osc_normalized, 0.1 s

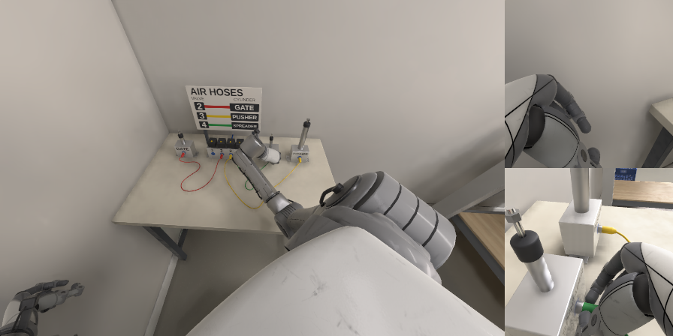R 545 -559 838, 46 -31 -83, -75 -64 -17, 4, tips 17 37 122, 19 64 123, 7 49 67, -12 47 59. L 504 273 910, 37 -44 -82, -77 -64 0, 10, tips 17 -32 122, 18 -70 124, 7 -47 80, -11 -44 71. Base. Head -41 47. Camera 113 -53 1475, 51 -45 -74, -66 -75 0

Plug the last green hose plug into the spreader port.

[0.000, 0.000, 0.000, 0.000, 0.000, 0.000, 0.85, -0.003, -0.014, 0.001, 0.000, 0.014, 0.002, 0.000, 0.000, 0.000, 0.000, 0.000, 0.000, 0.000, 0.000, 0.000, 0.000, 0.000, 0.000, 0.80, 0.000, 0.000, 0.000, 0.000, 0.000, 0.000, 0.000, 0.000, 0.000, 0.000, 0.000, 0.000, 0.000, 0.000, 0.000, 0.000, 0.000]
